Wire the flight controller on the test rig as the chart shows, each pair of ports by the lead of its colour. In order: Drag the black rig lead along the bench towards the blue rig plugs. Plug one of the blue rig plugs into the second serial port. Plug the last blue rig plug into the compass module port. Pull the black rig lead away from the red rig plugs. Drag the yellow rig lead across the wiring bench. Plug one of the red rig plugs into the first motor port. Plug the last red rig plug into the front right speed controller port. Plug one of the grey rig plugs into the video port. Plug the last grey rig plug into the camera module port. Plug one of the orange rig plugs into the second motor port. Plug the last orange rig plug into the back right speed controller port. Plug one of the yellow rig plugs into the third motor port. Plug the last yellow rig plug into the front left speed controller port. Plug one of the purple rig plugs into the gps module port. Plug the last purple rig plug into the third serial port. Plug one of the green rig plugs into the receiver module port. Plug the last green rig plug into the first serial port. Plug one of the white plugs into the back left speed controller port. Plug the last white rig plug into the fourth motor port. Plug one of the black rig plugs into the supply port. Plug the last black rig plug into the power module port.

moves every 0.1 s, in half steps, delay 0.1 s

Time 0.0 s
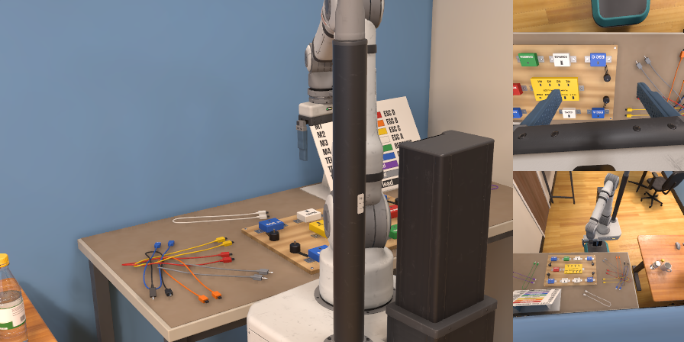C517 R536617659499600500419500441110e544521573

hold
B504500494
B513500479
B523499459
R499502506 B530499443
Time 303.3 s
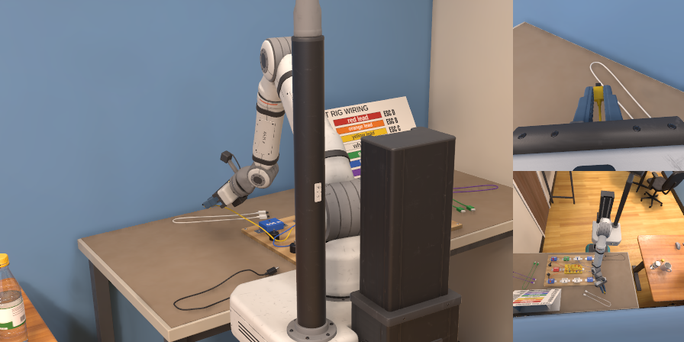C517 R461668724432555548544479587014e515554650

R533444473537456474500
R537454470537456474500
R540462466536454476500
R542470466536454477500
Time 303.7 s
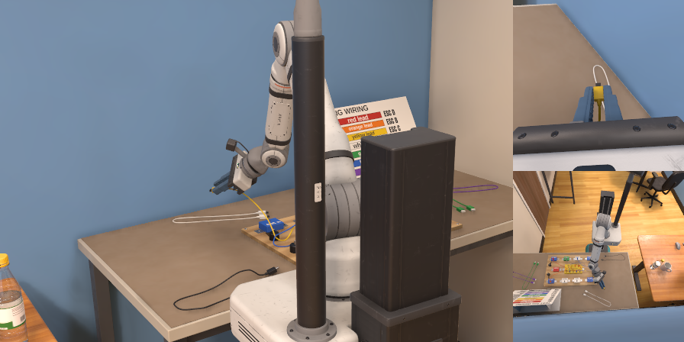C517 R468656718428557541509450586014e522545642

R544476465536454477500
R545484463536456477500
R545488463536454477500
R545492463536454479500
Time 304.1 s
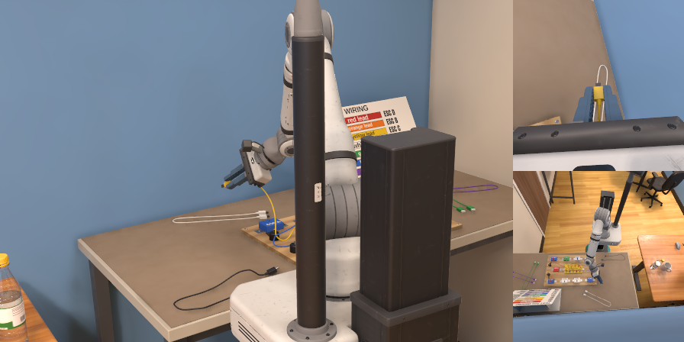C517 R477650711426559532473431567014e528540637

R546492465537452482500
R544496465537452482500
R544498465535452481500
R544500465535452481500
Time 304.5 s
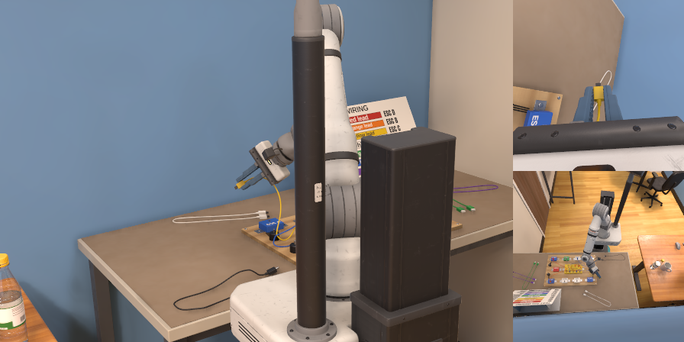C517 R486649704425563523445423533014e533537633

R544500465535450483500
R544500465535450485500
R544500465534450487500
R544500465534450487500
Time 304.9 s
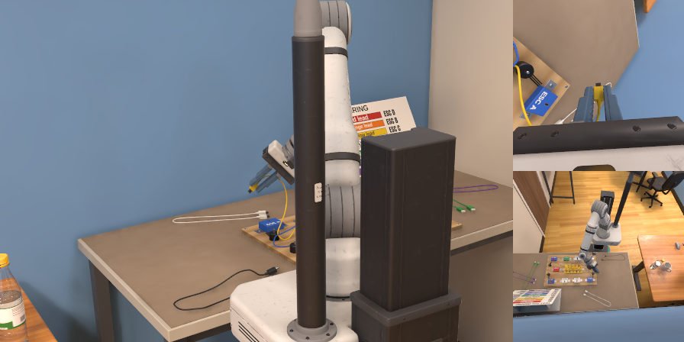C517 R495649696427567513432427491014e538535630

R544500465534448487500
R544500465534448489500
R545500463532446491500
R547502463532446491500
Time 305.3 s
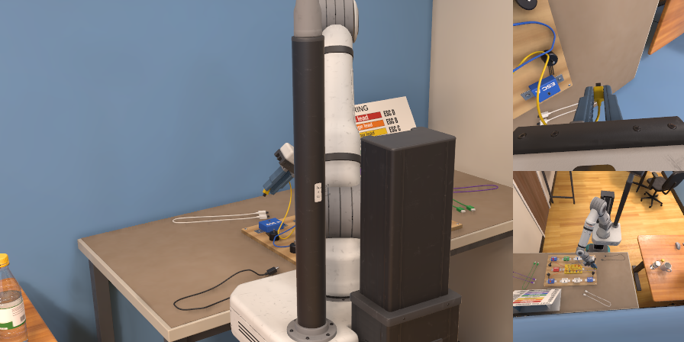C517 R504649689430571504437441450014e541534628

R547504463532446491500
R547504461530446493500
R549504459529446495500
R551506460529444495500
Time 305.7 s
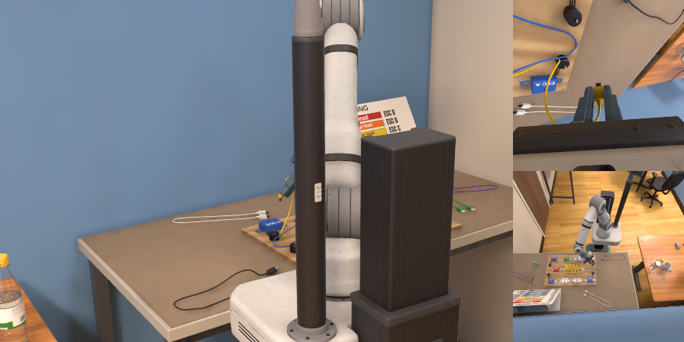C517 R514649681435575494460459418014e544533625

R551510460527444496500
R551516460527442496500
R551524458525442498500
R551536460524442500500
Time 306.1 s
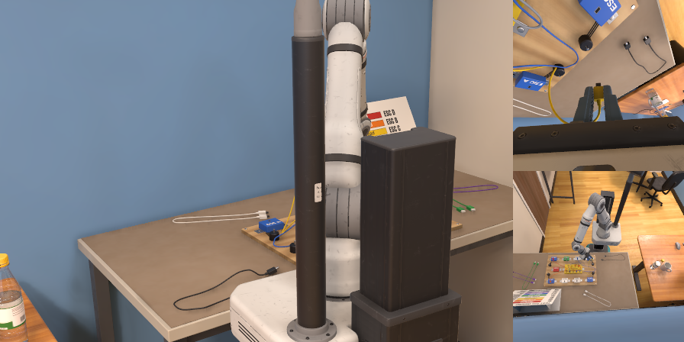C517 R524651672441579484497478402014e547532623

R547548463522444500500
R535562473520446501500
R523570481518450501500
R514568490512464500500
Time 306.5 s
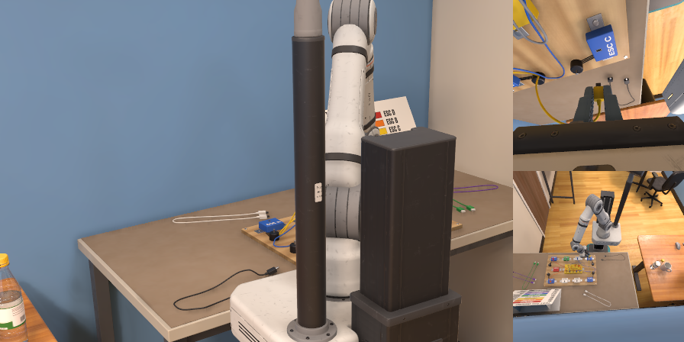C517 R534661665449583475536494407014e550535628

R507558495508480499500
R502534498504492501500
R500514500
hold
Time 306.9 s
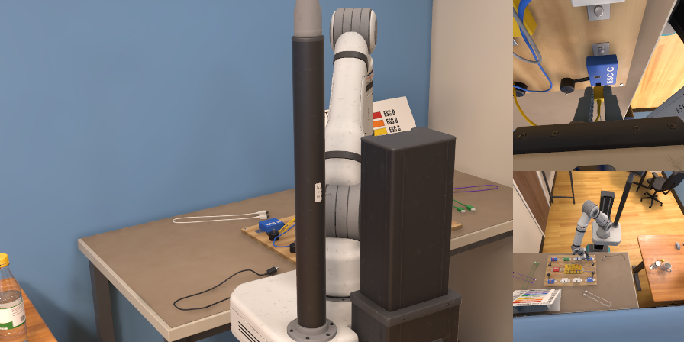C517 R535673663454584472552500415014e552541636

hold
R500502500500502498500
R500508502501502496500
R500512502
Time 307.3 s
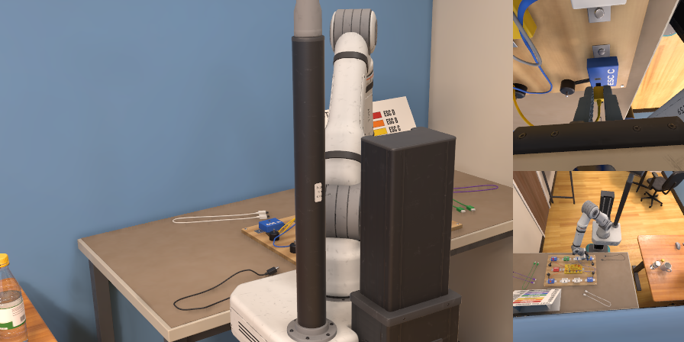C517 R535673663454584472551500414014e552541637

R500512500
R500510500
R500508498
R500508500
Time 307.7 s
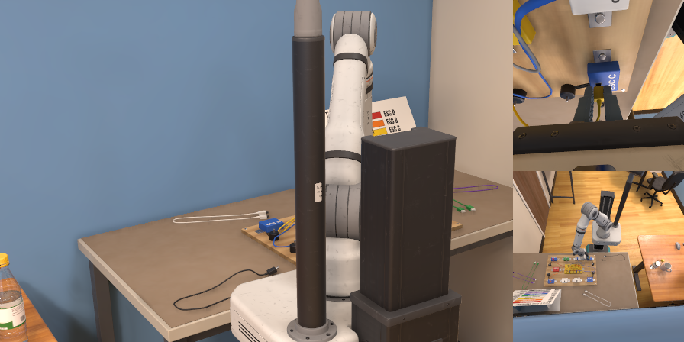C517 R535675664455585473551500414014e552542638

R498508500
hold
R498506500
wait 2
R498508500
R498514500
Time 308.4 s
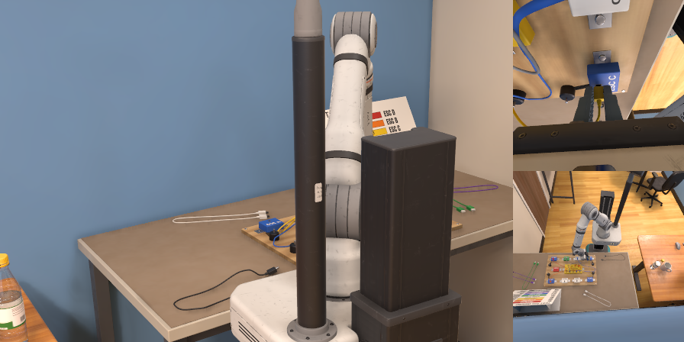C517 R536676664455585472551499414014e552542639

R498520500
R498524500
R498520500
hold
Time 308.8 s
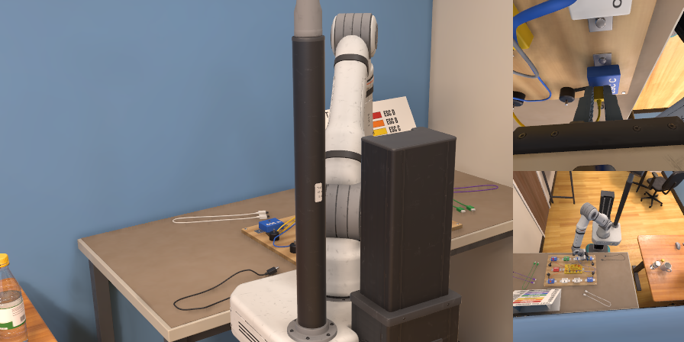C517 R536677663454584472551500414014e553543640

R498510500
R498500500
R498498500
hold
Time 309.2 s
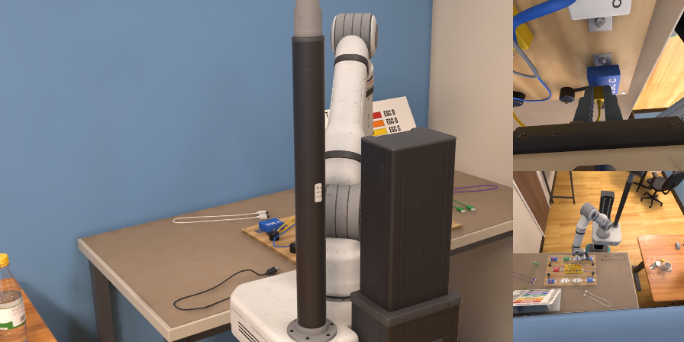C517 R536677663454585472551500414014e552543639

hold
R498498500500500500510
hold
hold
hold
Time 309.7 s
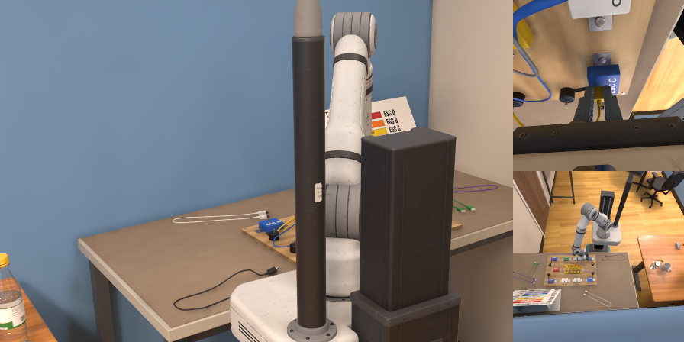C517 R535677663455585473551500414016e552543639

hold
hold
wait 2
R506470503500500498500
R511440506499502494500
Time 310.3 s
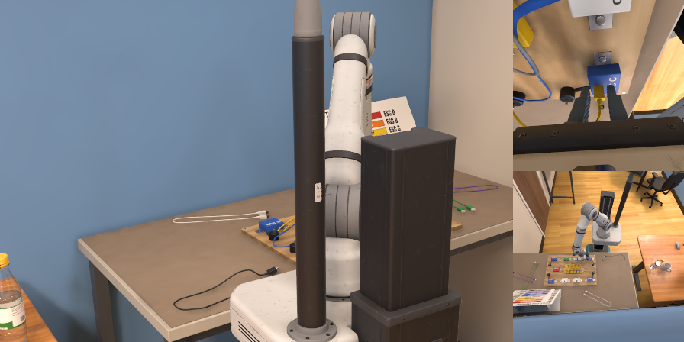C517 R535677663455585473551500414024e552543639

R513420508497508481500
R509420506495514471500
R503422507498520463500
R499428504500524462500
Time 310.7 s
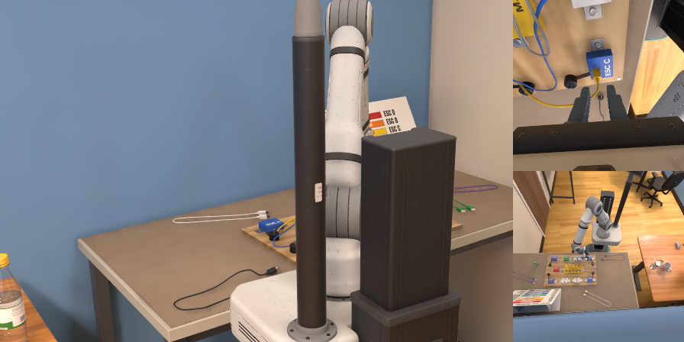C517 R537663665464589473546492412024e547534627

R491432503506526462500
R483438503510526465500
R467448505515528470500
R452462506518528475500
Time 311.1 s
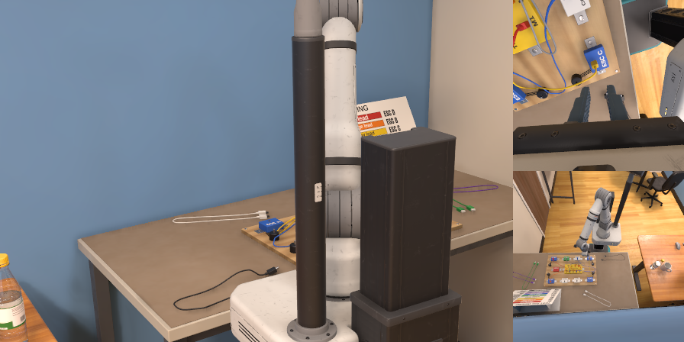C517 R536648666485597481527486405024e540526610

R442478509520526479500
R436488508519524485500
R438496508516518490500
R444498507509510495500
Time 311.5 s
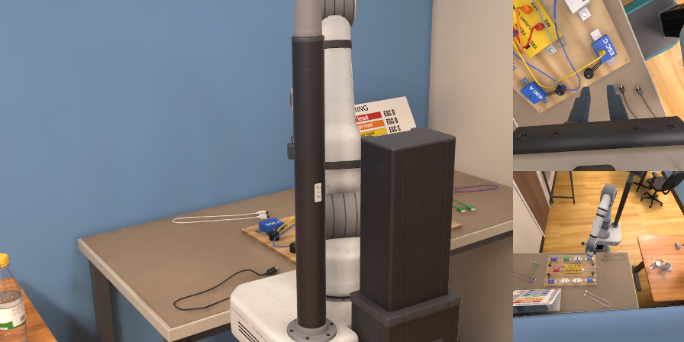C517 R524642667498600496507496400024e535523599

R467500505
R488500502500502502500
hold
hold
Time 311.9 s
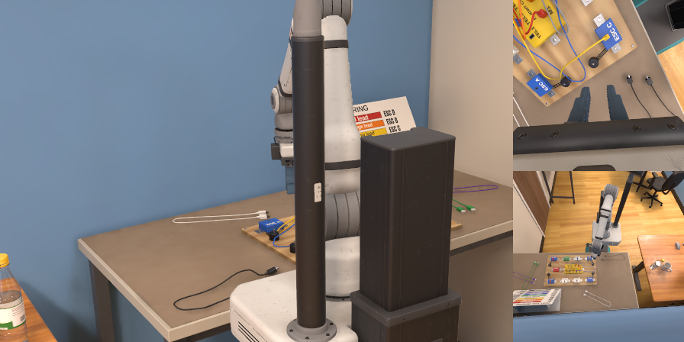C517 R517642668500600500502500400024e533523599

hold
B493500500
B482500500
B470500500
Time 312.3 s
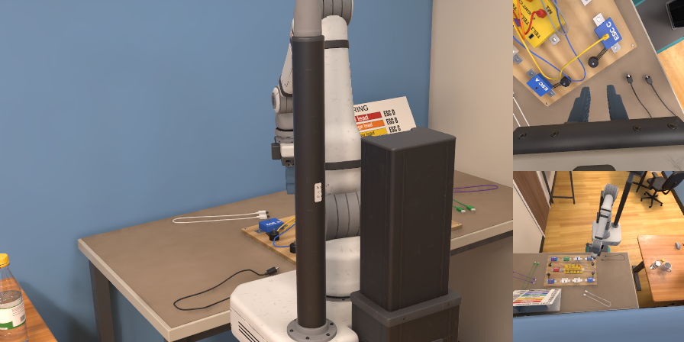C517 R517642668500600499502499400024e533523598

B461500500
B454500500
B450500499
B451500499
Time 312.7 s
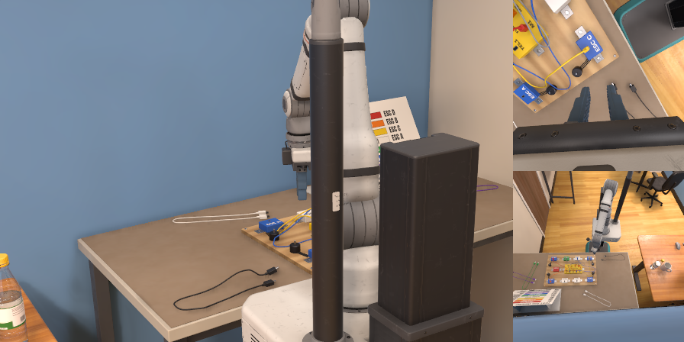C517 R524642654500600499502499400024e540523584

B456500499
B464500499
B475500499
B488500499
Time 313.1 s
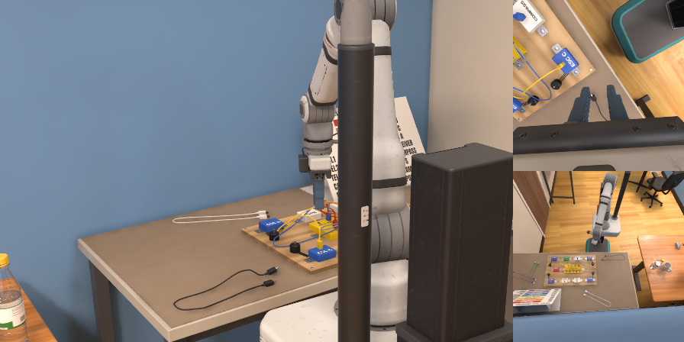C517 R533642638500600500502500400024e549523568

B496500496
B499500489
B500500479
B501500469
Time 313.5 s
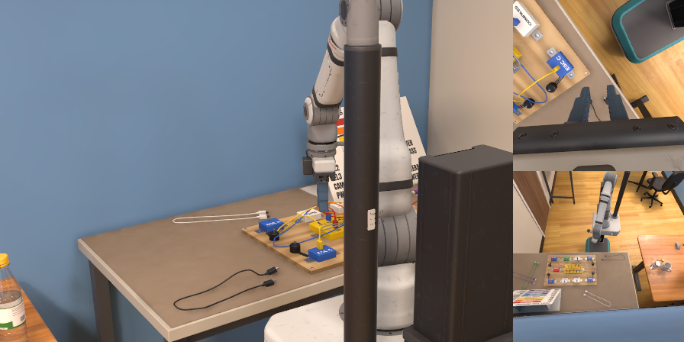C517 R534642636500600499502499400024e550523566

R502502502 B501500458
B500500447
B500499438
B500499428
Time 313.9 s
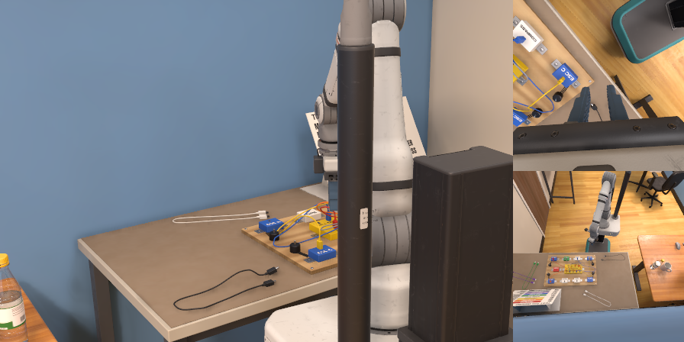C517 R542642637500600500494500400024e552523567

R502500500 B500499419
B500498410
B501498401
R502500500500502498500 B501497394
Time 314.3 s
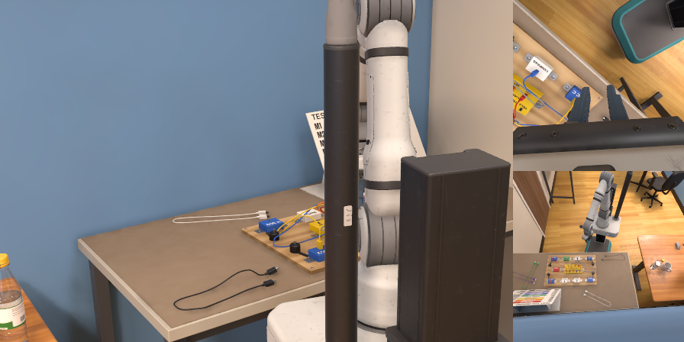C517 R558642639500600500480500402024e557523567

B500498389
B499496384
B500494382
B499495378
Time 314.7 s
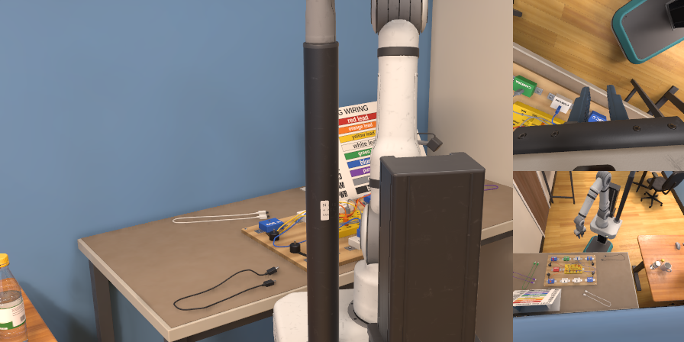C517 R580642637500600500458500409024e564523567

R498498498 B499495375
R497496495502500500500 B503489380
B503490387
B499495392
